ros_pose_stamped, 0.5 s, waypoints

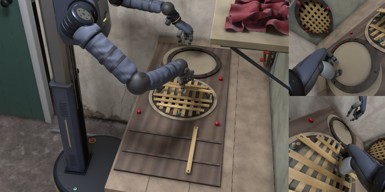R 489 40 70, 14 -1 -99, 8 100 0, 5, tips 15 33 124, 16 61 125, 7 45 63, -10 42 56, -22 42 51. L 468 363 124, 0 0 -100, -100 6 0, 12, tips 15 -28 124, 15 -66 126, 6 -44 74, -10 -40 66, -21 -39 60. Base. Camera 541 -1525 1285, -12 76 -63, 99 15 -1
right_pose: {position: {x: 0.4888, y: 0.0402, z: 0.0698}, orientation: {x: 0.038, y: 0.997, z: -0.001, w: 0.069}}
right_gripper: {position: 0.0051}
right_thumb: {thumb_x: 0.0153, thumb_y: 0.0325, thumb_z: 0.1237}
right_index: {index_x: 0.0159, index_y: 0.0606, index_z: 0.1251}
right_middle: {middle_x: 0.0066, middle_y: 0.0446, middle_z: 0.0625}
right_ring: {ring_x: -0.0100, ring_y: 0.0424, ring_z: 0.0561}
right_little: {little_x: -0.0218, little_y: 0.0418, little_z: 0.0511}
left_pose: {position: {x: 0.4681, y: 0.3627, z: 0.1242}, orientation: {x: -0.687, y: 0.727, z: 0.001, w: 0.001}}
left_gripper: {position: 0.0118}
left_thumb: {thumb_x: 0.0152, thumb_y: -0.0282, thumb_z: 0.1243}
left_index: {index_x: 0.0154, index_y: -0.0660, index_z: 0.1259}
left_middle: {middle_x: 0.0064, middle_y: -0.0439, middle_z: 0.0739}
left_ring: {ring_x: -0.0099, ring_y: -0.0405, ring_z: 0.0662}
left_little: {little_x: -0.0214, little_y: -0.0389, little_z: 0.0595}
base: {forward: 0.0000, left: 0.0000, turn_left: 0.000}

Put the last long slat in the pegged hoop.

right_pose: {position: {x: 0.4887, y: 0.0413, z: 0.0510}, orientation: {x: 0.037, y: 0.997, z: -0.001, w: 0.069}}
right_gripper: {position: 0.0000}
right_thumb: {thumb_x: 0.0162, thumb_y: 0.0431, thumb_z: 0.1204}
right_index: {index_x: 0.0174, index_y: 0.0505, index_z: 0.1217}
right_middle: {middle_x: 0.0065, middle_y: 0.0449, middle_z: 0.0633}
right_ring: {ring_x: -0.0101, ring_y: 0.0426, ring_z: 0.0557}
right_little: {little_x: -0.0211, little_y: 0.0409, little_z: 0.0511}
left_pose: {position: {x: 0.4678, y: 0.3624, z: 0.1245}, orientation: {x: -0.682, y: 0.731, z: 0.000, w: 0.002}}
left_gripper: {position: 0.0126}
left_thumb: {thumb_x: 0.0150, thumb_y: -0.0281, thumb_z: 0.1243}
left_index: {index_x: 0.0150, index_y: -0.0662, index_z: 0.1259}
left_middle: {middle_x: 0.0063, middle_y: -0.0441, middle_z: 0.0736}
left_ring: {ring_x: -0.0099, ring_y: -0.0405, ring_z: 0.0656}
left_little: {little_x: -0.0206, little_y: -0.0390, little_z: 0.0590}
base: {forward: -0.0001, left: 0.0000, turn_left: 0.000}
